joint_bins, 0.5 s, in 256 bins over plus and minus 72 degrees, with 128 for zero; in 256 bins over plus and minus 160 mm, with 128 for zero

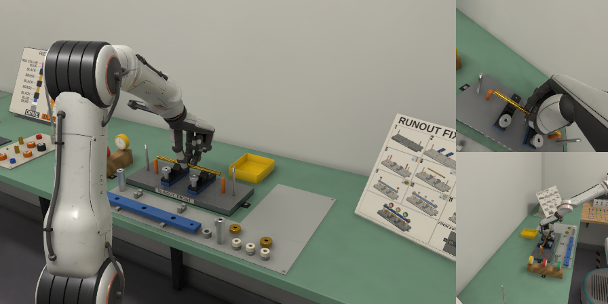R joints -21 12 104 -33 35 30, 660 199 69, 0 1 -100, 100 -1 0, 5, tips 22 54 176, 34 81 178, 10 81 178, -14 60 80, -31 59 72. Torso joints 373. Base. Camera -307 -487 651, 79 45 -42, 49 -87 0

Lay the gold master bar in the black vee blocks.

127 129 129 123 126 134 0 128 128 128 128 128 128 128 128 128 128 128 128 128 128 128 128 128 128 128
